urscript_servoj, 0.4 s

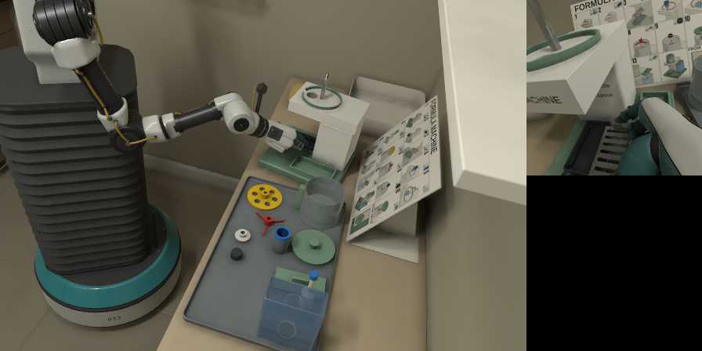R joints 16 -1 95 0 -49 62, 612 -202 841, 54 54 -65, 71 -71 0, 59, tips 15 -3 125, 15 97 126, 7 45 63, -10 43 56, -22 42 51. Torso joints 318. Base. Camera 158 -1181 1633, 27 69 -67, 96 -27 11
servoj([0.2811, -0.0145, 1.6619, -0.0076, -0.8560, 1.0894])
rq_move(99)
set_thumb([0.015, -0.003, 0.125])
set_index([0.015, 0.097, 0.126])
set_middle([0.007, 0.045, 0.063])
set_ring([-0.010, 0.043, 0.056])
set_little([-0.022, 0.042, 0.051])
set_torso([0.318])
set_base([0.000, 0.000, 0.0000])

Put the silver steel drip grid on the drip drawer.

servoj([0.4172, -0.0750, 1.4434, -0.0794, -0.7731, 1.1063])
rq_move(139)
set_thumb([0.016, 0.012, 0.126])
set_index([0.015, 0.083, 0.128])
set_ring([-0.011, 0.042, 0.056])
set_little([-0.022, 0.041, 0.051])
set_base([0.000, 0.000, 0.0001])
